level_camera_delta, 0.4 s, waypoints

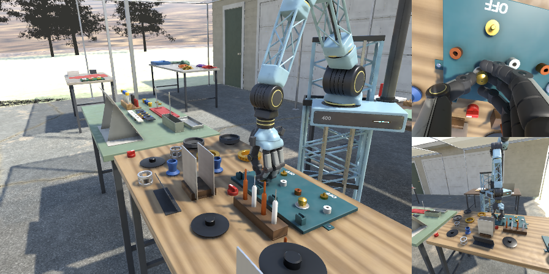R 193 459 897, 0 100 0, 58 0 -82, 18, tips 0 -18 175, 30 7 174, 0 23 179, -30 5 174. Base. Camera 1362, -1 33 94, 100 3 0

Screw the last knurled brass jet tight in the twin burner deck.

R502500499501604501485t500519492i500500500m500483494r500500500 B500500500
